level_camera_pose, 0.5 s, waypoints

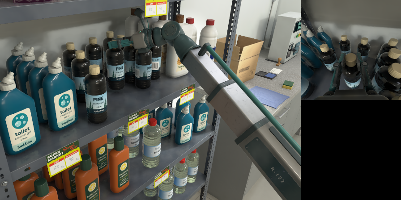R -123 288 996, -93 25 28, 29 0 96, 29. Base. Camera 1756, 2 46 89, 100 -3 0
R469572499407525528529500596029 B500500500

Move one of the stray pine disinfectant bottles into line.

R462576502403522513513499599000
